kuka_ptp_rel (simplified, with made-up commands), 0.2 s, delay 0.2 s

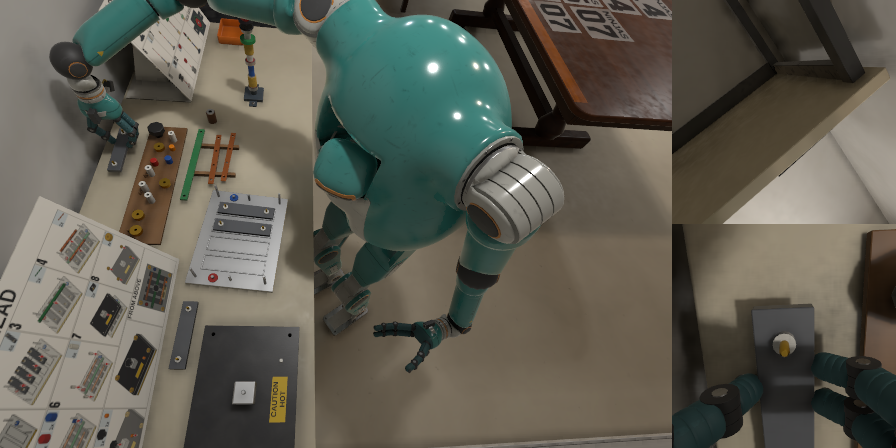R joints 62 75 -68 70 -88 69 38, 492 -499 797, 0 0 -100, -87 48 0, 27, tips 0 -21 145, 12 23 146, -12 23 147. L joints -11 4 36 25 -42 104 -107, 102 322 610, 97 -19 14, 7 81 58, 126, tips 0 75 145, 12 -74 147, -12 -74 147. Torso joints 470. Base. Camera 413 315 1544, -35 -36 -86, -84 53 12

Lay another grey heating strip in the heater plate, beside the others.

R: PTP_REL {A1 1.24, A2 2.80, A3 0.71, A4 8.03, A5 -0.57, A6 1.71, A7 -1.57}
R: GRIP(12.0)
